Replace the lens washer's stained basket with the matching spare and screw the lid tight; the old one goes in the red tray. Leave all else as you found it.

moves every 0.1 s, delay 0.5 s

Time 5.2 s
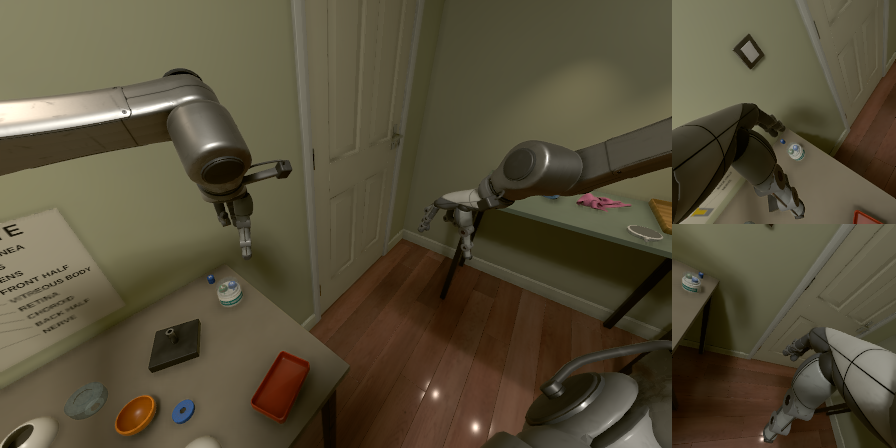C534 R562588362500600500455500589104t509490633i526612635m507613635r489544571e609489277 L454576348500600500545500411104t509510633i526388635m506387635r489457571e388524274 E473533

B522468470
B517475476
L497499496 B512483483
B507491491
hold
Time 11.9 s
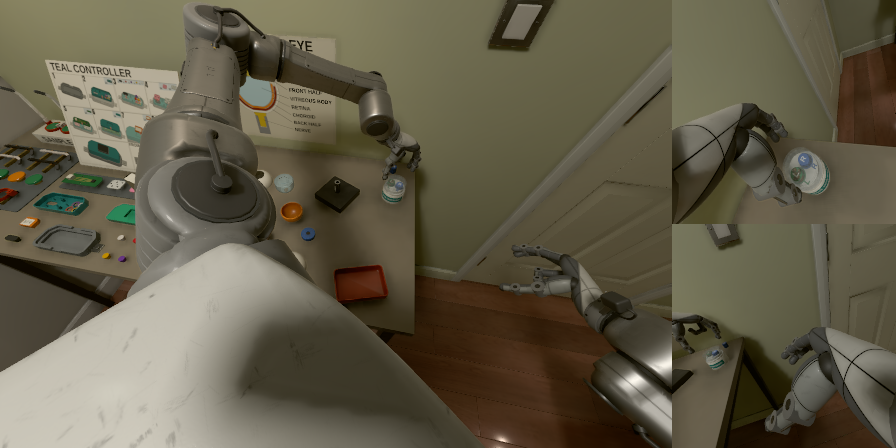C555 R598627309440565547562501578089t510499634i526604636m507604635r490544572e633587176 L548631389500600500413499451079t511497634i526402636m507401635r489456572e447544372 E550554

R479503546503498503500e482511547
R479503547503498503500e479508547
R479503546503498503500e477506547
R479502546503499503500e475503547
R480503546503499503500e473500546
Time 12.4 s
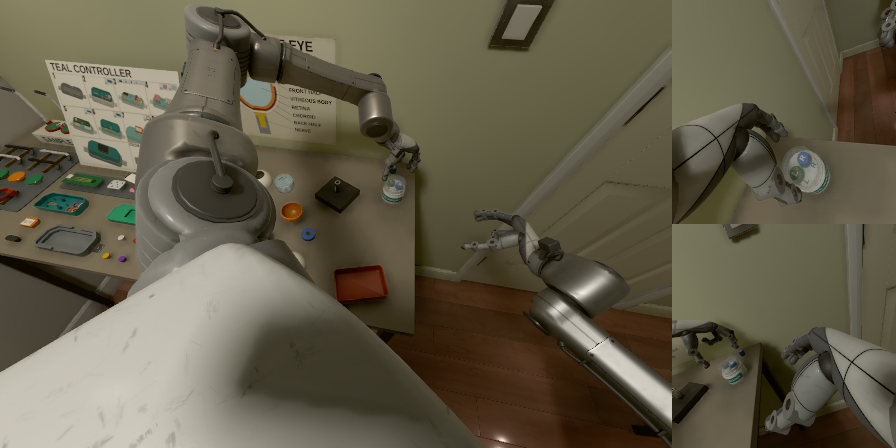C555 R585628335434558547558501581089t510499634i526604636m507604635r490544572e628596203 L548631389500600500413500451079t511497634i526402636m507401635r489456572e447544372 E550554

R480504545503499503500e471497546
R480509539503499503500e468500541
R481515532502500502500
R482520523501500501500 L500499498
R483523515
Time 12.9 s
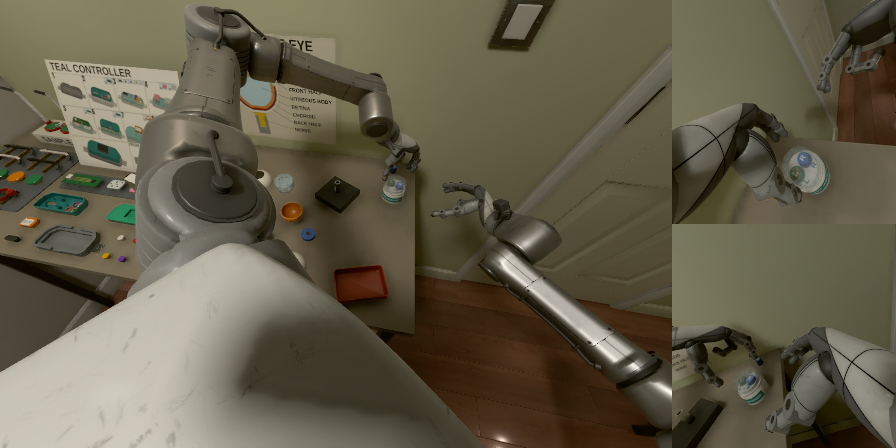C555 R573630362428552546554501584090t510499634i526604636m507604635r490544572e617599228 L548631388500600500413500451079t511497634i526402636m507401635r489456572e447544371 E550554

R487521509
R491517505
R495509501
hold
hold
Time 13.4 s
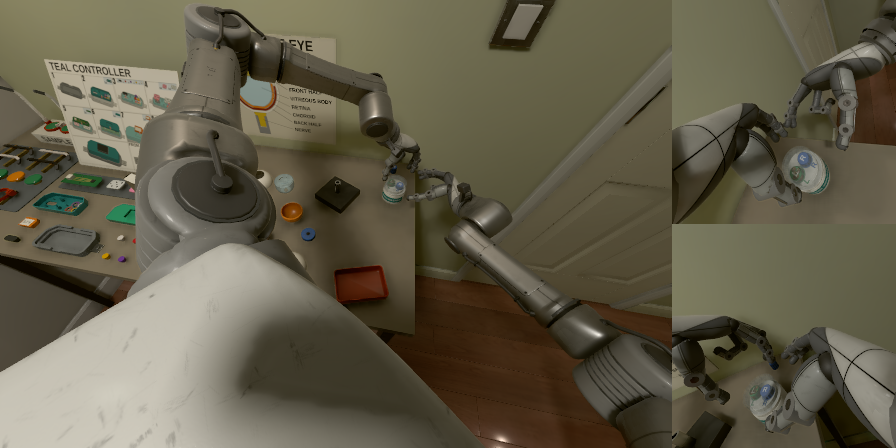C555 R561638381424547545551500586090t510499634i526604636m507604635r490544572e601599248 L549631388500600500413500451079t511497634i526402636m507401635r489456572e448544371 E550554

hold
hold
hold
hold
hold
